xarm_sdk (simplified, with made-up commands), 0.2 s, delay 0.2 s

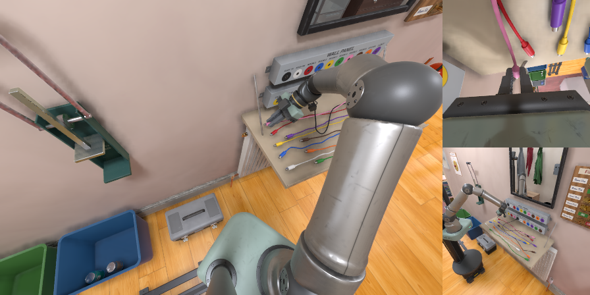R 483 291 929, -42 40 -82, -68 -73 -1, 12. Camera -12 190 1475, 42 31 -85, 59 -81 0
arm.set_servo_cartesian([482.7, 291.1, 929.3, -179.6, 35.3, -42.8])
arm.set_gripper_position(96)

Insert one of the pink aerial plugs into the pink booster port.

arm.set_servo_cartesian([444.2, 270.3, 1013.2, -179.7, 36.7, -54.1])
arm.set_gripper_position(4)
